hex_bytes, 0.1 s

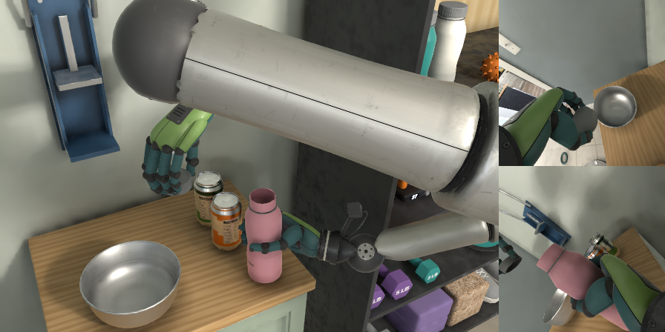R 2 628 697, -93 0 -38, -38 -3 93, 33, tips 16 19 123, 21 71 124, 4 63 123, -12 65 120, -28 78 108. L -121 455 653, 1 100 0, 72 -1 69, 45, tips 14 -18 124, 22 -79 126, 4 -78 126, -13 -68 121, -28 -73 109. Camera 740, 0 55 83, 100 0 0

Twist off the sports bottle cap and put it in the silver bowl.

7DF8037FB800800800CF88008008008008008007FF8118148008008008037ED7FE8527548E67F280F827B08800800800800800800800800800800800800800800800
